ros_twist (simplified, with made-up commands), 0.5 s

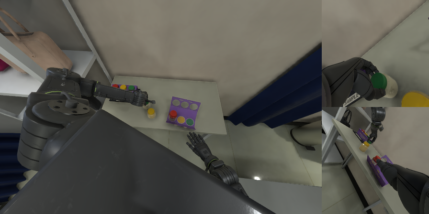R 285 -78 838, 15 19 -97, 60 76 24, 25, tips 46 87 62, 22 121 81, 3 129 86, -15 122 82, -33 103 71. L 411 333 838, 0 0 -100, -85 -52 0, 37, tips 13 -14 105, 21 -63 105, 6 -64 105, -8 -34 52, -17 -33 47. Base. Head 30 61. Camera 109 34 1490, 42 25 -87, 50 -86 0

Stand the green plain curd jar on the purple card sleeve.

right_twist: {linear: {x: 0.000, y: 0.001, z: -0.001}, angular: {x: 0.00, y: 0.00, z: 0.00}}
right_gripper: {position: 0.025}
right_thumb: {thumb_x: 0.000, thumb_y: 0.000, thumb_z: 0.000}
right_index: {index_x: 0.000, index_y: 0.000, index_z: 0.000}
right_middle: {middle_x: 0.000, middle_y: 0.000, middle_z: 0.000}
right_ring: {ring_x: 0.000, ring_y: 0.000, ring_z: 0.000}
right_little: {little_x: 0.000, little_y: 0.000, little_z: 0.000}
left_twist: {linear: {x: 0.015, y: -0.082, z: 0.135}, angular: {x: 0.02, y: -0.01, z: -0.61}}
left_gripper: {position: 0.022}
left_thumb: {thumb_x: 0.004, thumb_y: -0.021, thumb_z: -0.014}
left_index: {index_x: -0.002, index_y: 0.008, index_z: -0.004}
left_middle: {middle_x: -0.001, middle_y: 0.010, middle_z: -0.006}
left_ring: {ring_x: 0.000, ring_y: 0.000, ring_z: -0.003}
left_little: {little_x: -0.001, little_y: -0.002, little_z: -0.005}
cmd_vel: {linear: {x: 0.000, y: 0.000}, angular: {z: 0.000}}
head: {pan: 0.00, tilt: 0.00}
